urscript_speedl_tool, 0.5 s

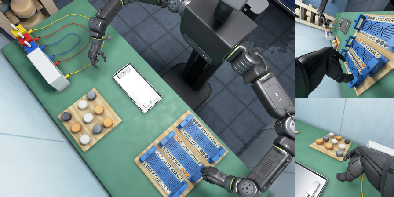R -249 967 471, 30 89 -33, -73 -1 -68, 30, tips 13 10 104, 13 68 105, 5 37 62, -8 34 55, -18 33 50. L 279 945 -107, -32 91 -28, 66 0 -76, 30, tips 13 -10 105, 13 -69 105, 5 -37 63, -8 -34 56, -18 -33 50. Base. Camera 1123, 1 96 27, 100 -1 0

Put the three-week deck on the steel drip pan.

speedl(in_tool([0.441, 0.130, 0.242, 0.18, -0.15, -1.23]), a=5) # right
rq_move(161) # right
set_thumb([0.000, 0.000, 0.000]) # right
set_index([0.000, 0.000, 0.000]) # right
set_middle([0.000, 0.000, 0.000]) # right
set_ring([0.000, 0.000, 0.000]) # right
set_little([0.000, 0.000, 0.000]) # right
speedl(in_tool([0.000, 0.002, 0.002, 0.00, 0.00, 0.00]), a=5) # left
rq_move(160) # left
set_thumb([0.000, 0.000, 0.000]) # left
set_index([0.000, 0.000, 0.000]) # left
set_middle([0.000, 0.000, 0.000]) # left
set_ring([0.000, 0.000, 0.000]) # left
set_little([0.000, 0.000, 0.000]) # left
set_base([0.000, 0.000, 0.000])
